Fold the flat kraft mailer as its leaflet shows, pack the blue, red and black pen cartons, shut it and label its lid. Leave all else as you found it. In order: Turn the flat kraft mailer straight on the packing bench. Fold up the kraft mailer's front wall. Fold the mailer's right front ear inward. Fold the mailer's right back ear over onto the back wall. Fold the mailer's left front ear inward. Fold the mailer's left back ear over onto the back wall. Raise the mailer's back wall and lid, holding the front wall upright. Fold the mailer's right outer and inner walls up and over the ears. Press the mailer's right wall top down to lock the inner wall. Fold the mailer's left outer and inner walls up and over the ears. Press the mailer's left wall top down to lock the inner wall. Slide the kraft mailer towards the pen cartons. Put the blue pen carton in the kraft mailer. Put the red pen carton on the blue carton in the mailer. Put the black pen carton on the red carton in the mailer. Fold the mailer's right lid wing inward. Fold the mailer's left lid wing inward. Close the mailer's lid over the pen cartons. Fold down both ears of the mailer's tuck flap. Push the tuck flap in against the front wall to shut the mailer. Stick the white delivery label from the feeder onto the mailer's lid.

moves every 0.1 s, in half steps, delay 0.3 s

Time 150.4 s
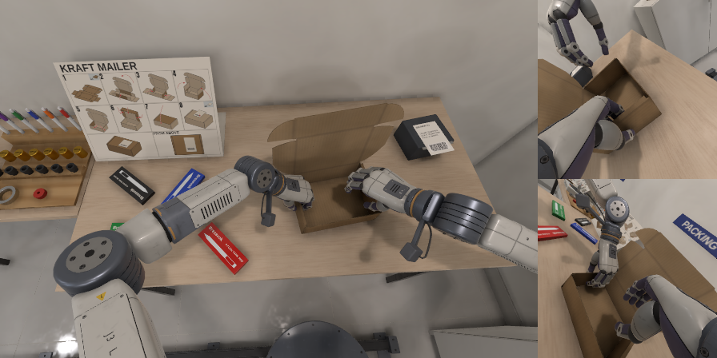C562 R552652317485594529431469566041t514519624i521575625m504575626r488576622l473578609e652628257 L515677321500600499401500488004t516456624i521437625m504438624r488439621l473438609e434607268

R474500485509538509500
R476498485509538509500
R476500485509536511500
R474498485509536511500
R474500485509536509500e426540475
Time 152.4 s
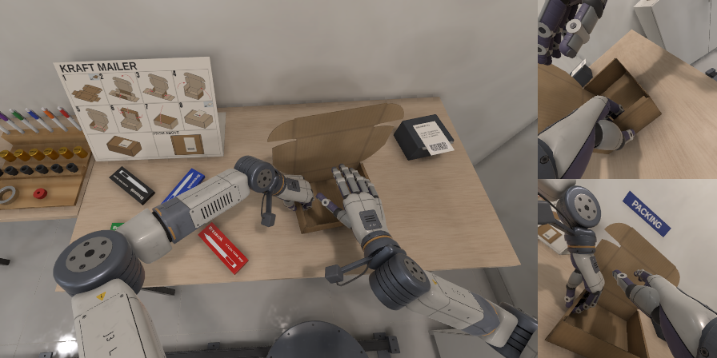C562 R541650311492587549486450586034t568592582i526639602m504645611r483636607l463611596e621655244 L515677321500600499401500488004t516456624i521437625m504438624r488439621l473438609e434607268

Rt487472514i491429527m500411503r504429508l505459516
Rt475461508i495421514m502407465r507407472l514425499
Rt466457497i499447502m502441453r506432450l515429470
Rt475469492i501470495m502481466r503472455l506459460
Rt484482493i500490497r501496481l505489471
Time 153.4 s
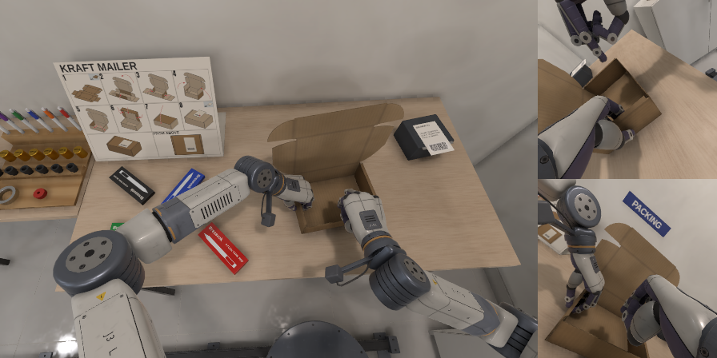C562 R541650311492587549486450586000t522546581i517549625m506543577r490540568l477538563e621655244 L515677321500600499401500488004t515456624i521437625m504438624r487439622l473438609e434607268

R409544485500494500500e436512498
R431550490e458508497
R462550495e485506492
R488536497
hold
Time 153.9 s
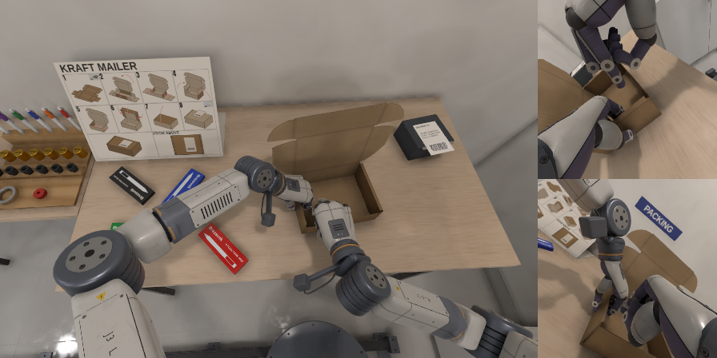C562 R524658308491587549483450585000t521544581i517548625m506544574r490540567l477539560e610658243 L515677321500600499401500488004t515456624i521437625m504438624r487439622l473438609e434607268

R500502500
hold
Ri500499500
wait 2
R500502502
hold
Ri500499500
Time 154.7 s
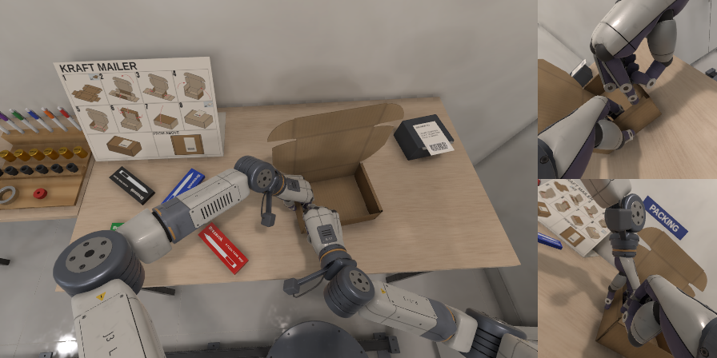C562 R521664308490587549483450585000t521544581i517548625m506544574r490540567l477539560e607659242 L515677321500600499401500488004t515456624i521437625m504438624r487439622l473438609e434607268

Ri500499500
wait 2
R500508502
R500516500
R500520500
R500524500
Ri500497499
L500502502500500500500
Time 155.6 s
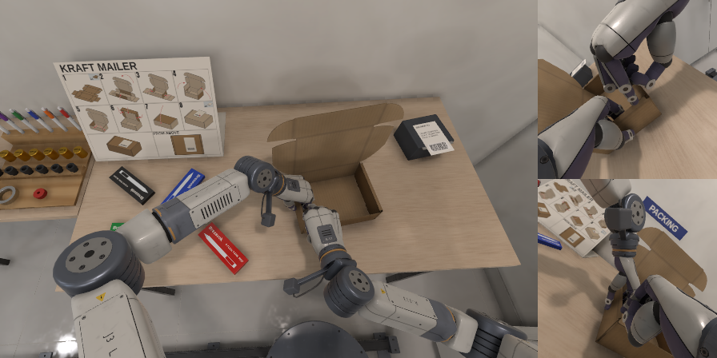C562 R521664308490586550483449585000t521544581i517549625m506544574r490540567l477539560e607659241 L515677321500600500401500488004t515456624i521437625m504438624r487439622l473438609e434607268

Ri501496499
hold
Ri501496499
R502524504
Ri501495498
R502528504
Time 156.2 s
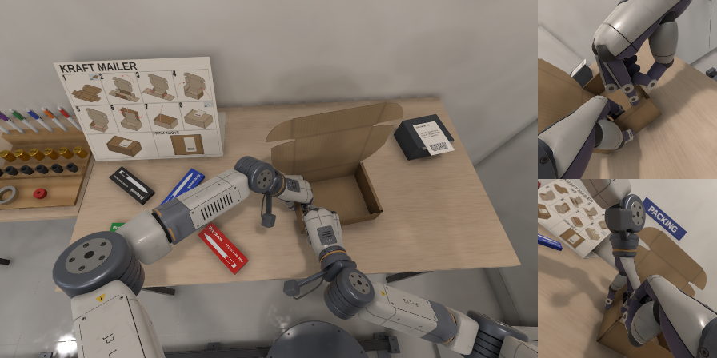C562 R521664308489586550484449584000t521544581i517549625m506544574r490540567l477539560e608659241 L515677321500600500401500487004t515456624i521437625m504438624r487439622l473438609e434607268

R502532504
R502534504i500496499 Lm500503499r501502500
hold
hold
Ri501493498
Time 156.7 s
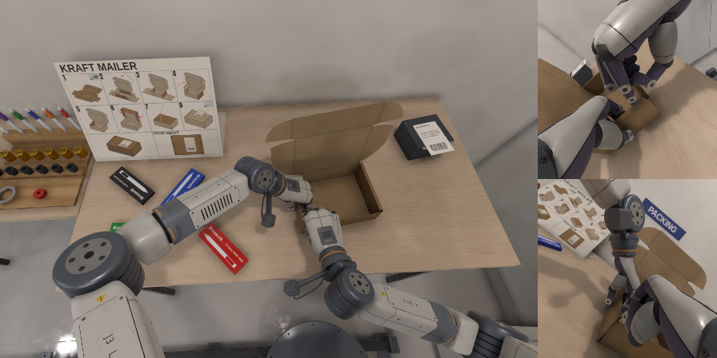C562 R521664308489585551484448584000t521544581i517550625m506544574r490540567l477539560e608659241 L515677321500600500401500487004t515456624i521437625m504438624r487439622l473438609e434607268

Ri501493497 Lt502489496i500506498r500503499
R500520504
R500502504i501495498
R500480502
R500458500e494494517
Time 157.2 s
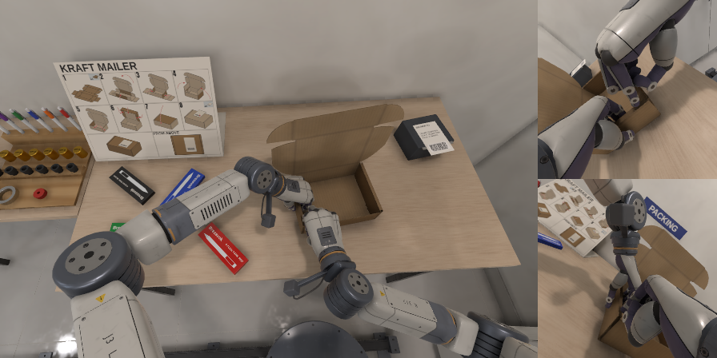C562 R521666308489586550484448584000t521544581i517549625m506544574r490540567l477539560e608659240 L515677321500600500401500488005t514457624i521437625m504438624r488439622l473438609e434607268

R504442500498496500500i500497499
R522446505496486498500t500501500i500501500
R541458509493474493500
R557474511489468491500
R559486511487464490500i500502501
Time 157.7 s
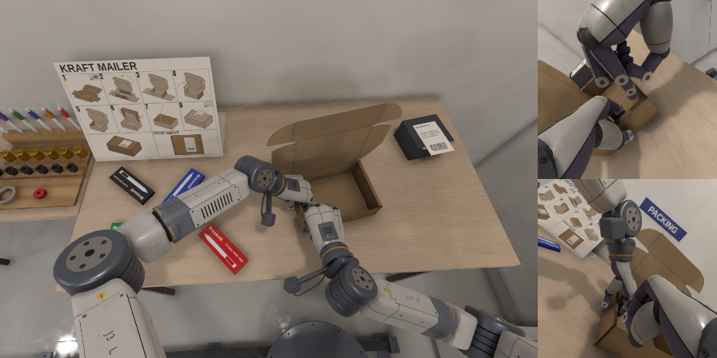C562 R521659308490587549483450585000t521543580i518543623m506544574r490540567l477539560e607658243 L515677321500600500401500488004t515457624i521436625m504438624r487440622l473438609e434607268

R559492511487464492500
R559492511487462492500e603442531
R559492509487464492500i499502501e599434530
R559492511487464490500
R557494511487464490500
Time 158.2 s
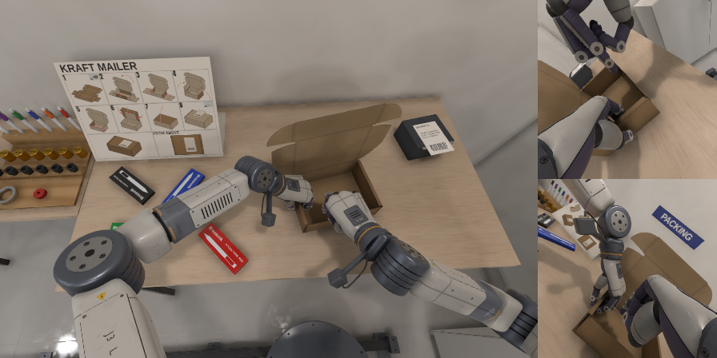C562 R533653310485591538458459581000t521544580i518545624m506544574r490540567l477539560e625650251 L515678321500600500401500488004t515457624i521436625m504438624r487440622l473438609e434607268

R559494511487462490500
R557494511487462492500
R559492511487464492500
R557494511487464492500 L500500500
R555494511487466492500
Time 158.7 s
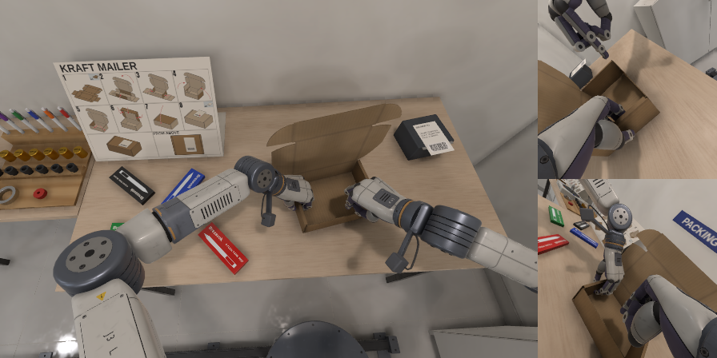C562 R547652312483596523432472567000t521544580i517546624m506544574r490540567l477539560e647633257 L515678321500600500401500488004t515457624i521436625m504438624r487440622l473438609e434607268

R535496508491478495500
R514498504496490500500
hold
hold
hold
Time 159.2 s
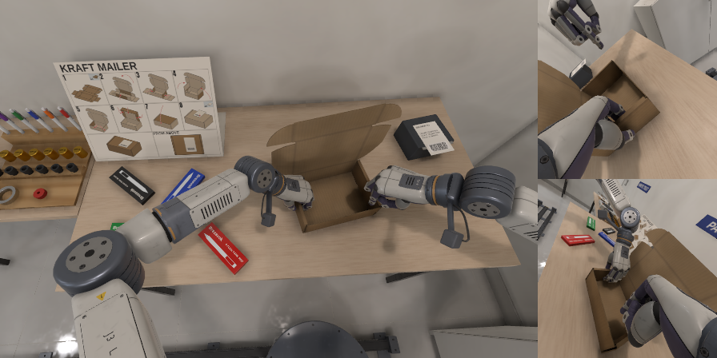C562 R560650314485598509414482548000t521544580i517546624m506544574r490540567l477539560e659618258 L515678321500600500401500488004t515457624i521436625m504438624r487440622l473438609e434607268

hold
Ri500502501
Rt500500508i499510503m500500504
Rt498492529i499524505m499505523r500499513l501498505
Rt495468543i501543503m498528544r499507537l501501526
Rt495450535i503547498m498552544r498544553l497525546
Rt496452515i502533496m499552527r498561542l492559539
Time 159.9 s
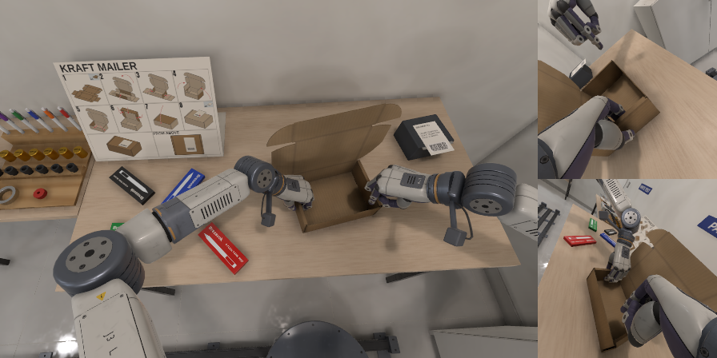C562 R560650314484598509414482547000t521544585i517552626m506543577r490540567l477538560e659618258 L515678321500600500401500488004t515457624i521436625m504438624r487440622l473438609e434607268

Ri503518496m500534508r499553518l492560518
Rt499487497m500518500r500531501l498538499
Rr500514498l501517493
hold
Rm500502500l501505497
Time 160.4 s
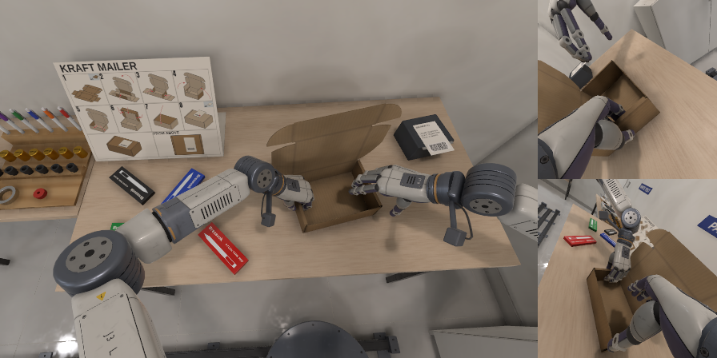C562 R560650314484598509414482547095t515491624i520604625m504599626r488597623l471593608e659618258 L515678321500600500401500488004t515457624i521436625m504438624r487440622l473438609e434607268

hold
Lt502490496i500507498
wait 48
L498500498500504500500
L497500494500510500500
L495500491500514500500
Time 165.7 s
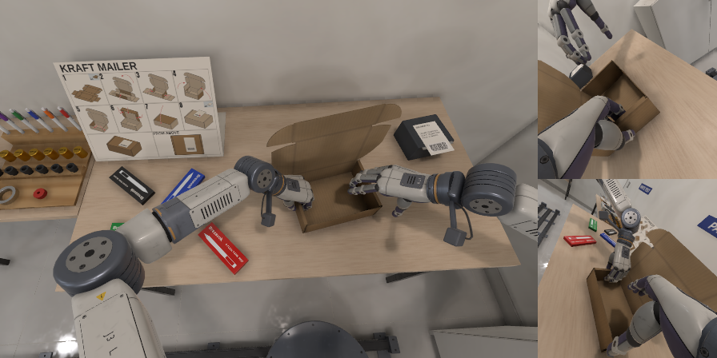C562 R560650314484598509414482547096t515488623i521605624m504607625r488607622l472603603e659618258 L515678321500600500401500488004t515457624i521436625m504438624r487440622l473438609e434607268

L493500489500516500500
L493500489500516500500
L493500489500516500500
L495500491500516500500i499508497
L497500492500512500500
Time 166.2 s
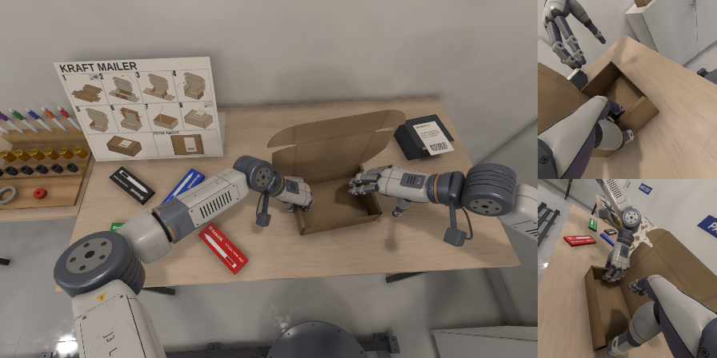C562 R560650314484598509414482547096t515488623i521605624m504607625r488607622l472603603e659618258 L514678320500600500400500497004t516457624i521436625m504438624r487440622l473438609e434607267

L498500496500508500500
hold
hold
hold
hold
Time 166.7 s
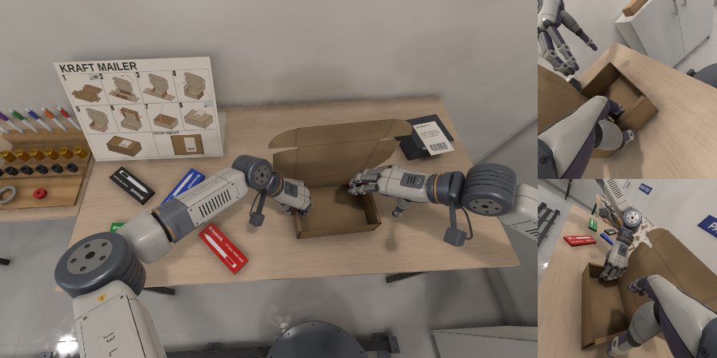C562 R560650314484598509414482547096t515488623i521605624m504607625r488607622l472603603e659618258 L513678318500600500400500507004t516456624i521436625m504438624r487441622l473438609e434608267

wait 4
B500501500
B499510500
B499524500
B500538499
B501543499
Lt500490497 B500539499
L502500500 B499526500
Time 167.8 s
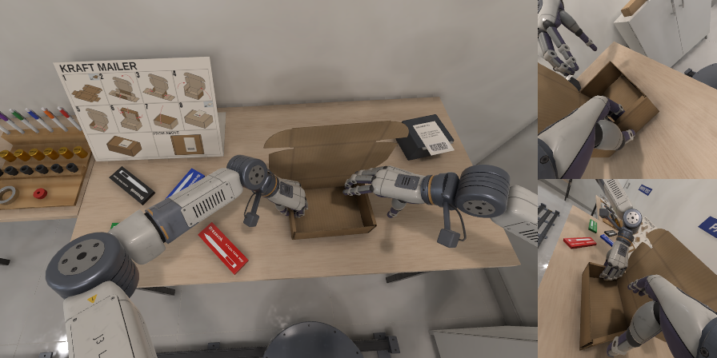C562 R555650314484598509414481547096t515487623i521605624m504607625r488607622l472603603e655618257 L508677317499600500400499507004t516457624i521436625m504438624r487441622l473438609e430608267

R508500499500500500500
R512500499
hold
hold
hold
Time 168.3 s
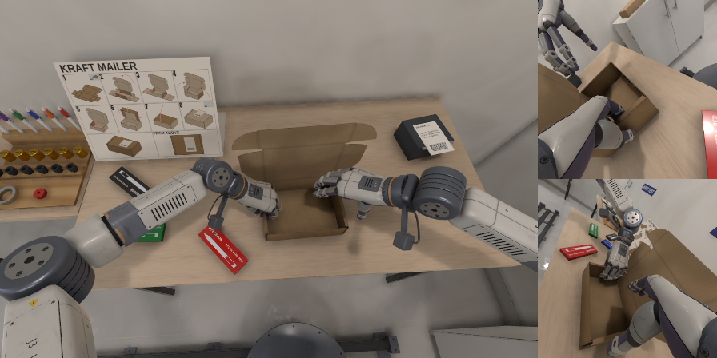C562 R540650313485598509414483547096t515488623i521605624m504607625r488607622l472603603e639618257 L493677316500600500400500507004t515457624i521436625m504438624r487441622l473438609e414608266

hold
hold
hold
hold
hold
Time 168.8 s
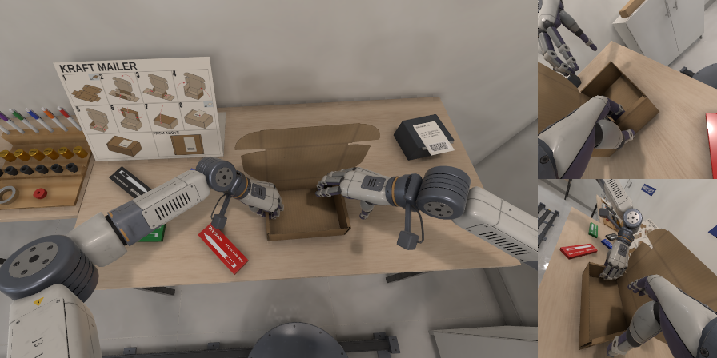C562 R541650313485598509414483547096t515488623i521605624m504607625r488607622l472603603e639618257 L494678316500600500400500507004t515457624i521436625m504438624r487441622l473438609e415608266

hold
hold
hold
hold
hold
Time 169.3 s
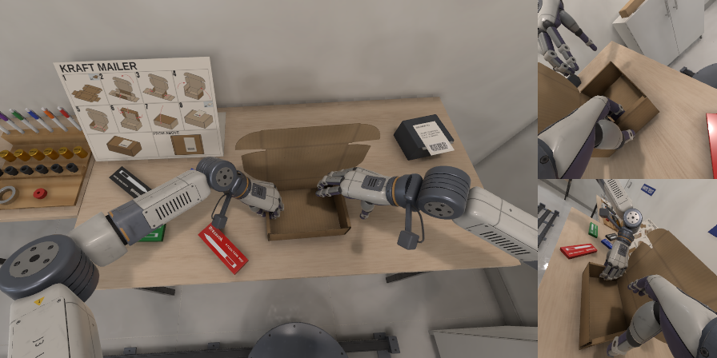C562 R541650313485598509414482547096t515488623i521605624m504607625r488607622l472603603e639618257 L494678317500600500400500507004t515457624i521436625m504438624r487441622l473438609e415608266

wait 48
Rt500514502i500492501m500491500r500492500l500493504 Lt500493497i500505499m500502499
Rt500518502i500488501m500488500r500488500l500490505 Lt500498500i500501500m500501500r500501500
Rt500516501i500489500m500488500r500489500l500490505 Lt500502500i500498500m500498500r500498500l500498500
Rt500511500i501494499m500488500r500489500l500489503 Lt500504500i500497500m500496500r500496500l500496500
Rt500511500i501492499m500488500r500488500l500489502 Lt500509500i500493500m500493500r500493500l500493500
Rt500506500i500488500m500488500r500489500l500493501 Lt500527499i500481500m500481501r500485500l499486501
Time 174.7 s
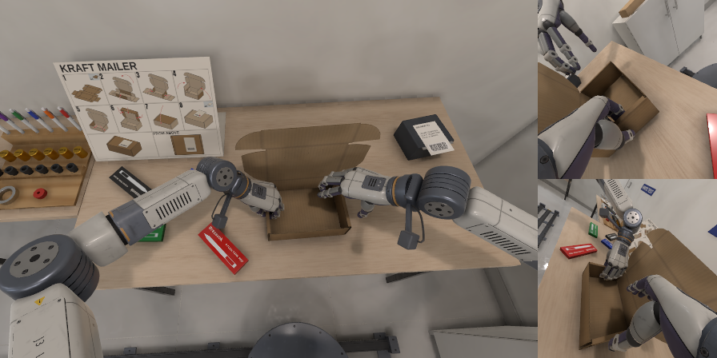C562 R541650313485598509414482547085t515498624i520598627m504599625r488600622l472597606e639618257 L494677317500600500400500508005t515457624i521436625m504438624r487441622l473438609e415608266

Rt500505500i500489500m500489500r500488500l500496500 Lt500536500i500471501m500473502r500479500l499476500
Rt500503500i500495500m500495500r500495500l500496500 Lt500538500i500468499m500467501r500472500l499472496
Ri500495500m500496500r500495500 Li500481500m500480500l500480495
Rt500503500 Li500495499m500492499r500484499l501491497
Ri500498500 Li500503500
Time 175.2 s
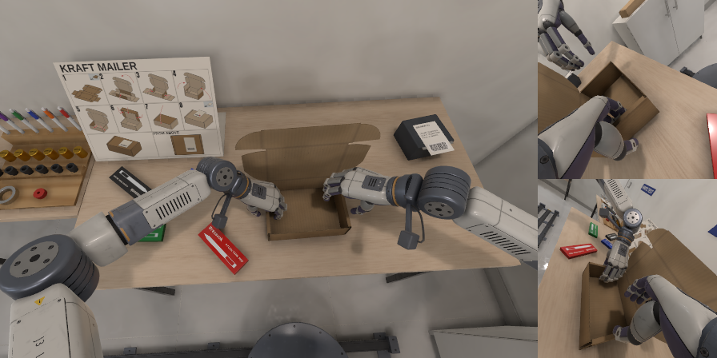C562 R541650313485598509414482547054t515512625i521582625m504581625r488583622l472583610e639618257 L494677317500600500400500508047t515480625i521417626m504419625r487425622l472422610e415608266

Rt500501500i500499500 Li500501500l500499500
Rt500501500 Ll500498499
hold
hold
hold
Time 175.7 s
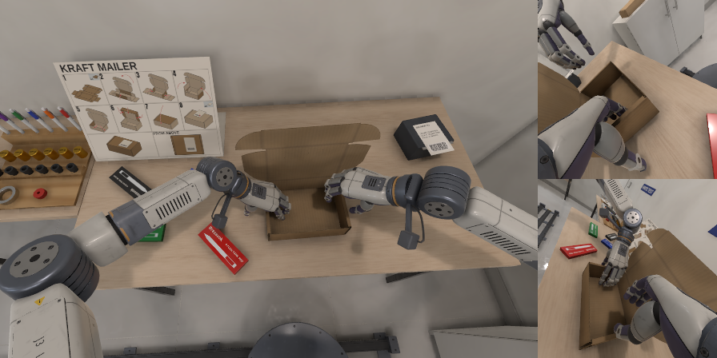C562 R541650313485598509414482547046t515516625i521577626m504577625r488578622l472580609e639618257 L494678317500600500400500507088t515505625i521403627m504401625r487401621l472401605e415608266

R506500501500504502500 L500490500
R522498505495514511500 L500456500
R539498509492522519500 L498422500500498500500
R549498510489528525500 L492402499500490500500
R551498508489530525500 L484412498500482500500e467450488
R549498508489530525500 L474438497500470500500e462460477
R547498510489530525500 L468466498500464500500
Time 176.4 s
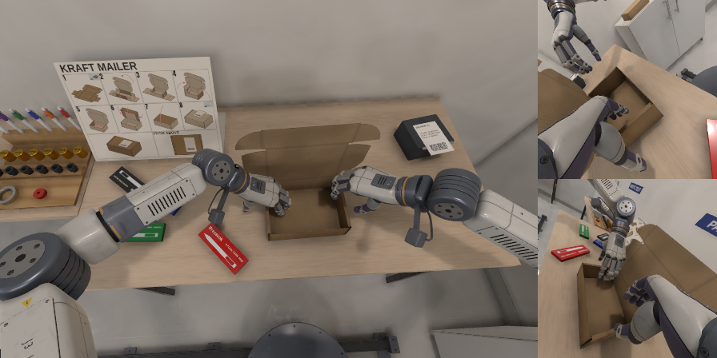C562 R545650314477597507421477556046t515516625i521577626m504577625r488578622l472580609e643618253 L493668317500600500400500506088t515505625i521403627m504401625r487401621l473401605e413605266

R547498510489530525500 L466486496500460500500
R549498510491530523500 L466492498500460500500
R549498508491528525500 L466498496500458500500
R547500508489528525500 L466498498500458500500
R547500510489530525500 L466498498500460500500
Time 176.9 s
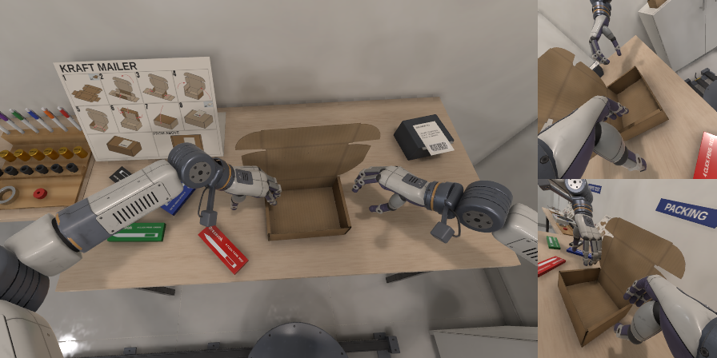C562 R556649316460592506441470575046t515516625i521577626m504577625r488578622l472580609e651614241 L488656316500600500402500483088t515505625i521403627m504401625r487401621l473401605e404597260

R545498511489530523500 L466498498500460500500
R543500513489528523500 L466498496500460500500
R538500517489528525500 L466498496500460500500e477486469
R536500520489530525500 L466498498500460500500
R531500524489530525500 L466498498502460500500
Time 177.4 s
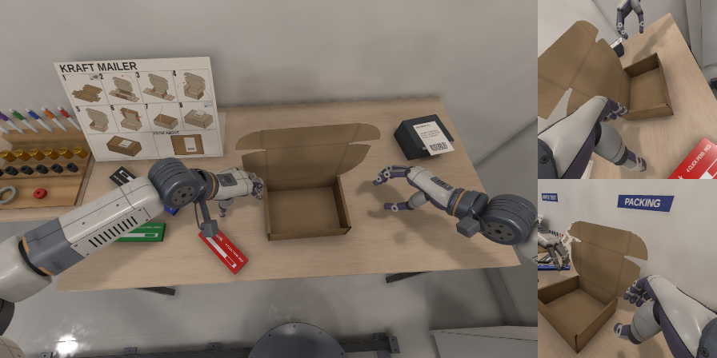C562 R568648319443581511471468590046t515516625i521577626m504577625r488578622l472580609e656609231 L478656315500600500415500447088t515505625i521403627m504401625r487401621l473401605e397594252

R527502529489530523500 L466500498500460500500
R522502535491530523500 L466500498500460500500
R518502538491530525500 L466498502500460500500
R513502544489530525500 L466500502500458500500
R508502551489530525500 L465502504500458500500
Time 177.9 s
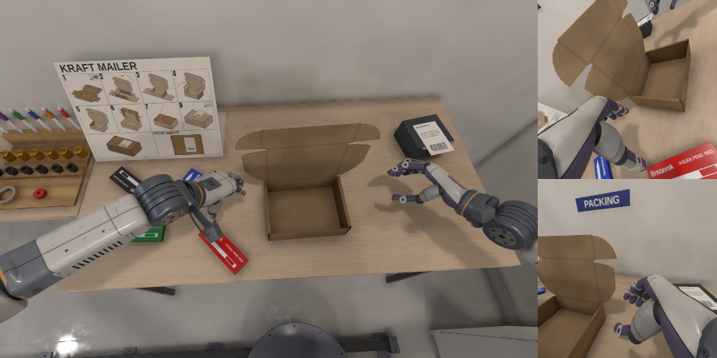C562 R575648325431569520501473596046t515516625i521577626m504577625r488578622l472580609e657611226 L470655315500600501438500421088t515505625i521403627m504401625r487401621l473401605e392592244

R501502557489530523500 L467502504500460500500
R497504560489530525500 L467502508502460500500
R495504562489530525500 L467504508500460500500
R495504562489530525500 L467506510500460500500
R495502562491530523500 L466506512500460500500
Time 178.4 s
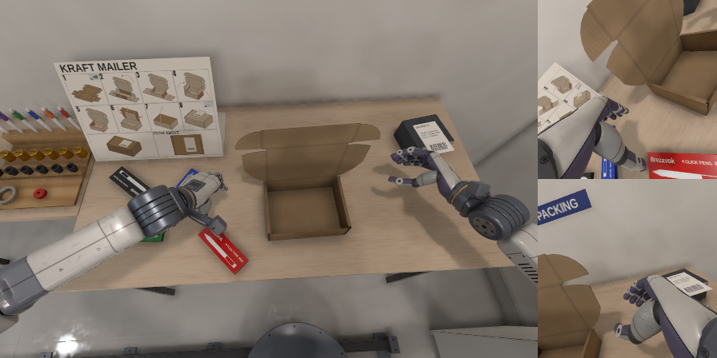C562 R577647337424556533530485594046t515516625i521577626m504577625r488578622l472580609e647629225 L462655316500600501469501405088t515505625i521403627m504401625r487401621l473401605e390593240

R493502562491530523500 L468506514500460502500e505502511
R492502553491526521500 L468508516500460502500
R496502534494516513500 L467510520500460500500
L467510522502458500500
L469510525502458500500
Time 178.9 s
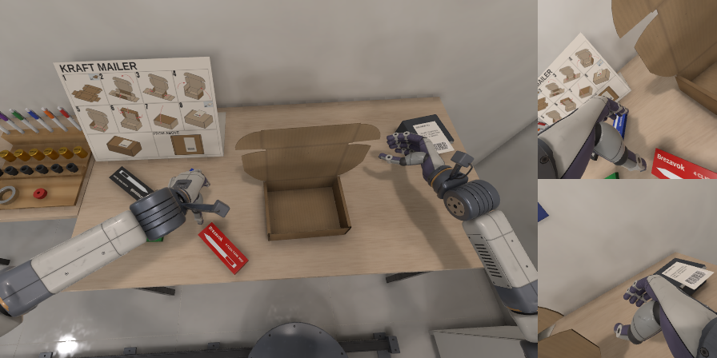C562 R576648353423543547553502584046t515516625i521577626m504577625r488578622l472580609e628646232 L454657318500600501503501400088t515505625i521403627m504401625r487401621l473401605e391595240

L469512525500460500500
L467514526500460500500
L466514528500460502500
L468514528500458502500
L468514528500460500500e519506528
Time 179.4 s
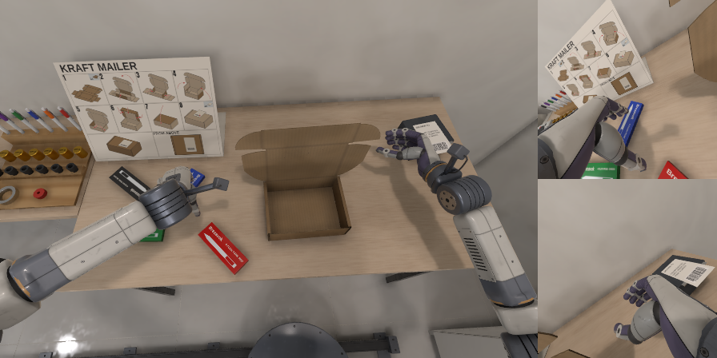C562 R576648356424541550557506582046t515516625i521577626m504577625r488578622l472580610e622649235 L445659324500600501537501407088t515505625i521403627m504401625r487401621l473401605e393598244

L469514527500460500500
L466512528500460500500
L468514528500458502500
L468514528502458502500
L469514527502460500500
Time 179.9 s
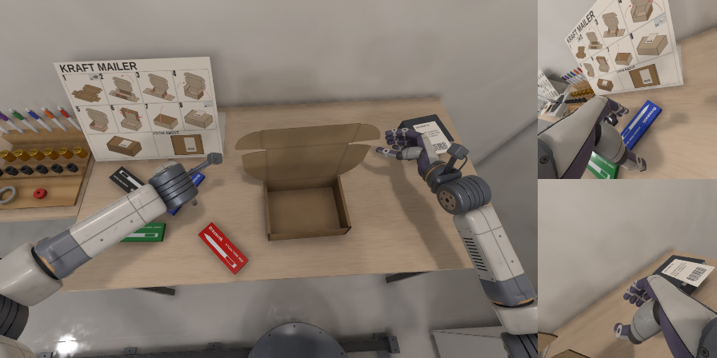C562 R576648356424541550557506582046t515516625i521577626m504577625r488578622l472580610e622649235 L437663331499600501566501425088t515505625i521403627m504401625r487401621l473401605e398600250

L471512525500464500500
L482508514500478500500
hold
hold
hold
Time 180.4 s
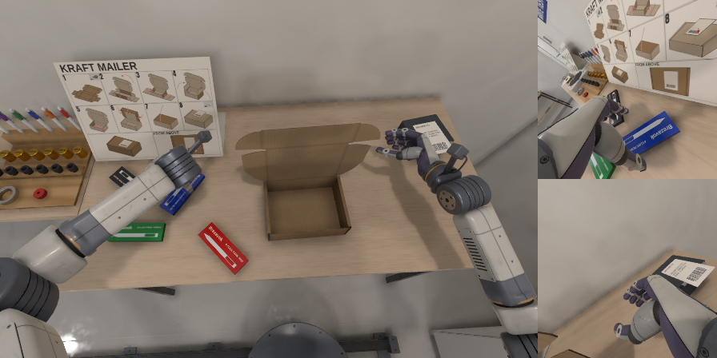C562 R575648356424541550557505582046t515516625i521577626m504577625r488578622l472580610e622649235 L430666337499600501587501451088t515505625i521403627m504401625r487401621l473401605e404604257

L502524502500504500500t500499500m500502500r500503500l500502501
L503550506500506500500t500490500i500504499m500511500r500506500l500504502
L502566504
L500560502500502502500i500505499m500505500r500506500l500504502e512518503
L500548500i500504499m500502500r500505500l500504502
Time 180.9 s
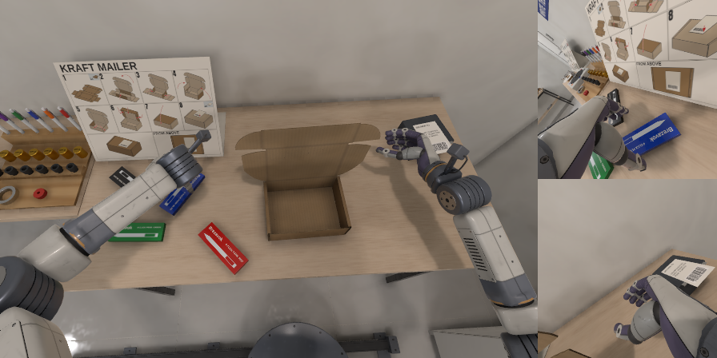C562 R576648356424541550557505582046t515516625i521577626m504577625r488578622l472580610e622649235 L430669338499600501587501451087t515505625i521403627m504402625r487402621l473402606e405605258

L500532500i500502499l500504502
L500518500i500502500
Lt500498500i500499500m500501500
Lt500492500i500502500m500503500
Lt500499500i500501500m500501500
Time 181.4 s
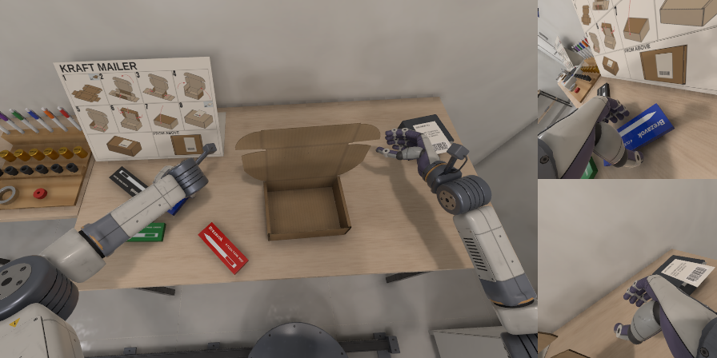C562 R576648356424541550557505582046t515516625i521577626m504577625r488578622l472580610e622649235 L430680338498600501586502449070t515495625i521410626m504410625r487410621l473408608e407609259

Lt500494500i500505500m500502500
Lt500492500i500510500m500511500r500512500l499511500
L502498500500500498500t500490500i501511500m500512500
Lt500491500i501511500m500512500r500512500l500510500
Lt500502500i500512500m500500499r500512500l500509499
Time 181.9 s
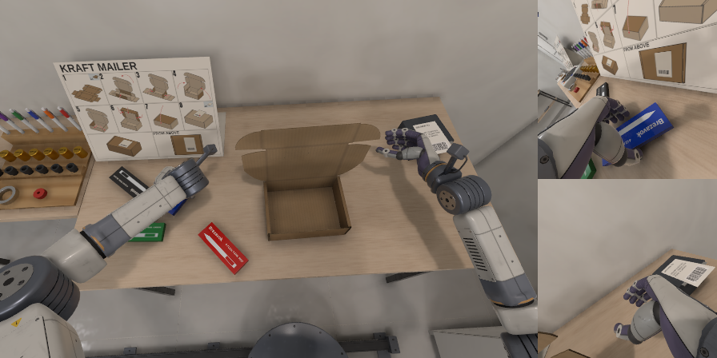C562 R576648356424541550557506582046t515516625i521577626m504577625r488578622l472580610e622649235 L430681338498600501586502449062t515490625i520413626m504413625r487411621l473411609e408610259

Lt500498499i500501499m500501499r500500501l500503500
Lt500489498i500501499m500501499r501500500
Lt501478497i500502499m500504500r500501500
Li500506499r500502499
L500498500t500482497i499510499m500507499l500502500
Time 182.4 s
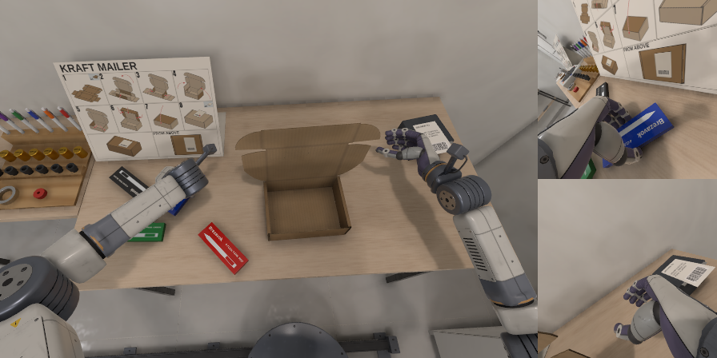C562 R575648356424541550557505582046t515516625i521577626m504577625r488578622l472580610e622649235 L430681338499600501586501449050t515488625i521424626m504422625r487424622l473426609e408610258

L500496500
L500474500
L500440500
L509412493500506500500t499483497
L523406477500516500500e471458487
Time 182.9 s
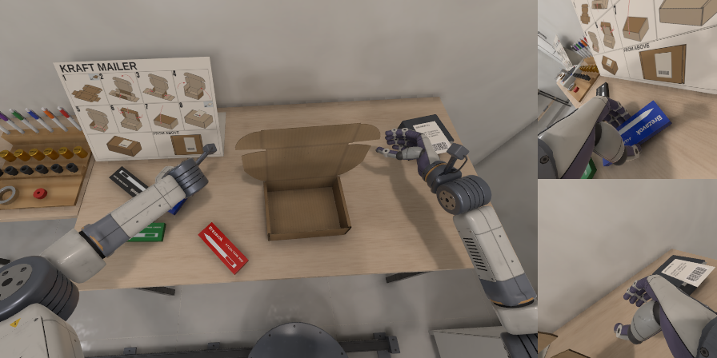C562 R575648356424541550557506582046t515516625i521577626m504577625r488578622l472580610e622649235 L430680338499600501586501449047t516484624i520422625m504422625r487423622l473426609e407610258

L541420461500528500500
L554446450500536500500
L563470443500540500500
L565480441500540500500
L567484442498540500500
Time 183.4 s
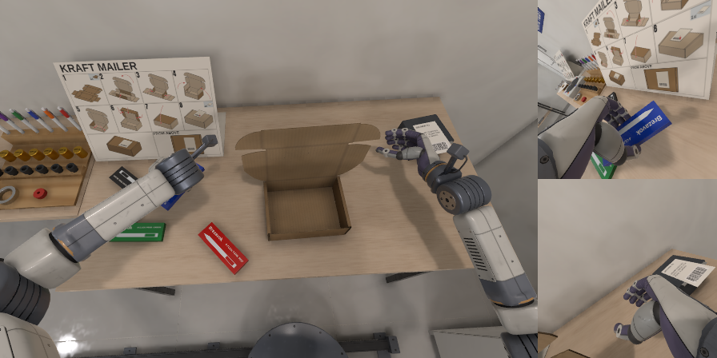C562 R576648356424541550557505582046t515516625i521577626m504577625r488578622l472580609e622649235 L436661333499600502579502439047t516484624i520422625m504423625r487423622l473427609e402602256

L571484446498542500500
L582484451498542500500e500494502
L595488459500540500500e512498520
L608492472500534500500e530510540
L616498490500528498500e550520556
